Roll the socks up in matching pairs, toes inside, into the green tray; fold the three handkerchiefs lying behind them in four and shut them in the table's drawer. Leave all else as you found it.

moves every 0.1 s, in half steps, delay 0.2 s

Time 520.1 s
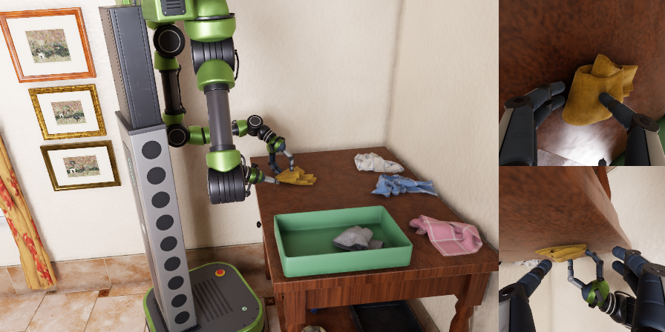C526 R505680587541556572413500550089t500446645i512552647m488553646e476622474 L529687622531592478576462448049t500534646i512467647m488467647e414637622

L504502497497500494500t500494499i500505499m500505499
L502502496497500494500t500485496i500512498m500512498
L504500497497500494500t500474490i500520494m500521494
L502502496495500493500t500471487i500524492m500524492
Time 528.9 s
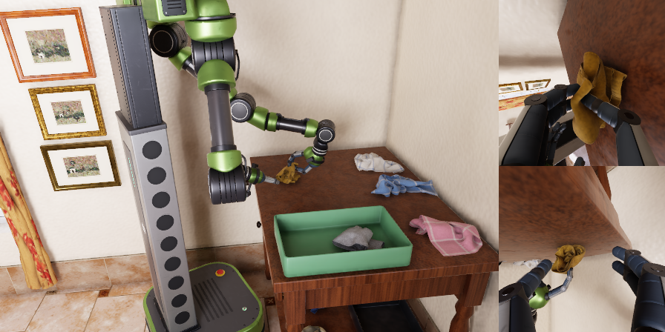C526 R505680587541556572413500550089t500446645i512552647m488553646e476622474 L537679613431556546547583469000t500506641i512490645m488490645e486609610

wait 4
L504502497493494491500
L513508494488492482500
L517510490483492476500
L517508490482494470500t500480489i500520490m500520490
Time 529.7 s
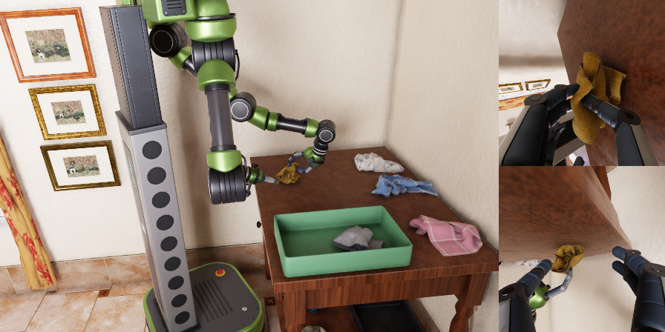C526 R505680587541556572413500550089t500446645i512552647m488553646e476622474 L537679613431557546547582469000t500506641i512490645m488490645e486609610

L513502492478498465500t500486493i500515493m500515493
L507496495477498461500t500499501i500504499m500504499
L500492498478500463500t500508504i500496501m500496501
L496492502480500469500t500510504i500495501m500495501
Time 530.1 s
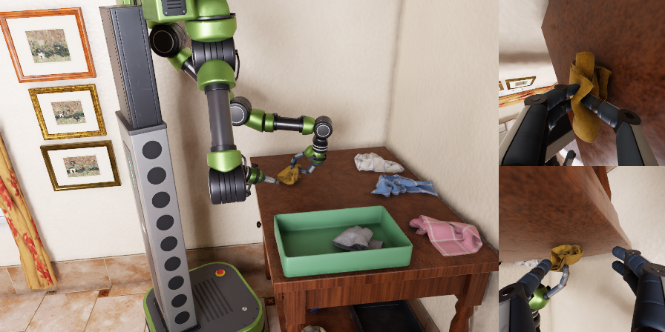C526 R505680587541556572413500550089t500446645i512552647m488553646e476622474 L541681611439570537560571463000t500506641i512490645m488490645e480615613

L496496502483500474500t500510504i500495501m500495501
L498498502485500476500t500506502
L498500500483500472500t500501500i500499500
L498500500480500467500t500501499i500498500m500498500
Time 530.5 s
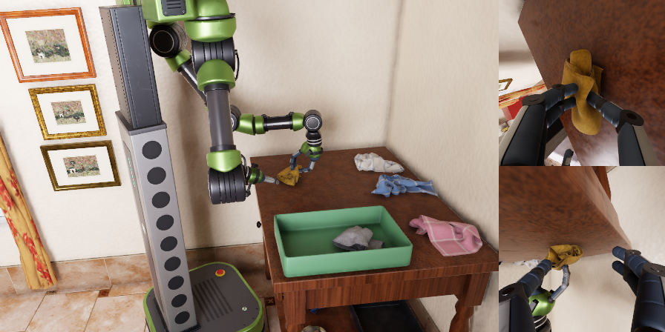C526 R505680587541556572413500550089t500446645i512552647m488553646e476622474 L541681611453584528571555456013t500516645i512485646m488486646e469623616

L500500500480500467500
L500498500480500467500t500503500i500497500m500497500
L502498498481500472500
L502498498483500472500t500504500i500496500m500496500
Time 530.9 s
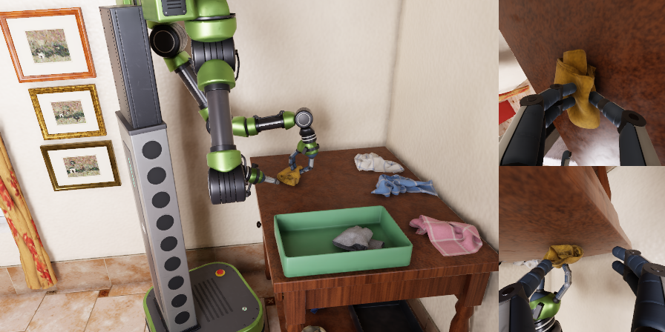C526 R505680587541556572413500550089t500446645i512552647m488553646e476622474 L542681611467592520579538452018t500518645i512483647m488483647e461628619

L502498498485500474500
L500498498487500478500
L500496500490500485500
Lm500499500
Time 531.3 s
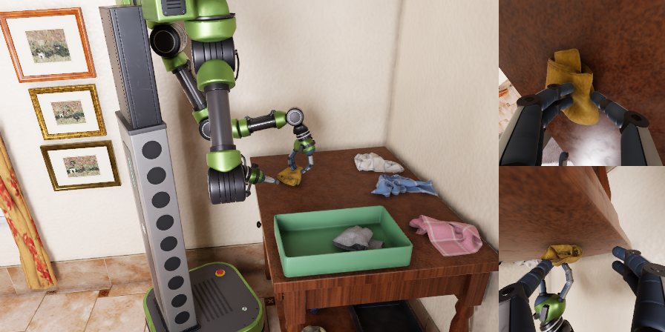C526 R505680587541556572413500550089t500446645i512552647m488553646e476622474 L543681610482598511583521449025t500522645i512480647m488480647e453631621

hold
hold
hold
L498498500500500498500t500501500i500499500m500499500
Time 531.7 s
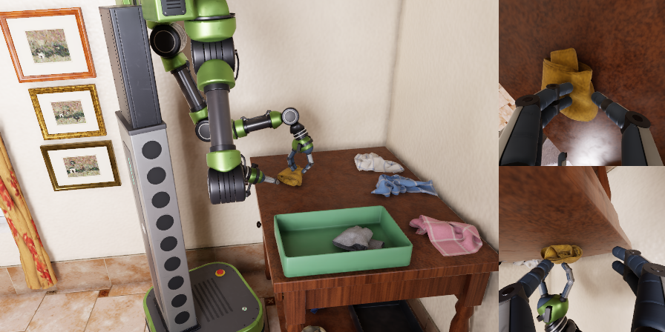C526 R505680587541556572413500550089t500446645i512552647m488553646e476622474 L543681610488599507584514448027t500523645i512479647m488479647e449633621

L498492500495500487500
L498484498489500478500
L496472502489500476500
L494464503490500483500t500504500i500496500m500496500
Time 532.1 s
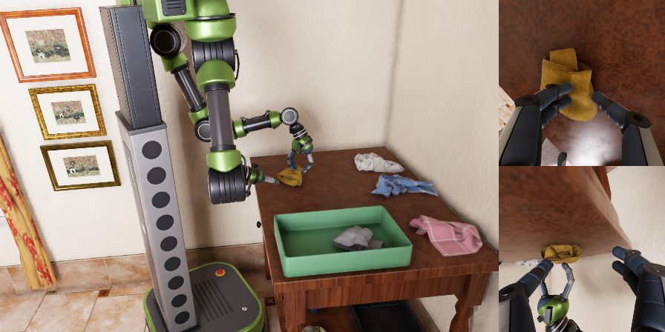C526 R505680587541556572413500550089t500446645i512552647m488553646e476622474 L543681610491599505585511448029t500524645i512478647m488478647e449633622

L497462512t500505500i500494500m500494500
L500464520498502498500t500505500m500495500
L504464535
L507458545502506502500
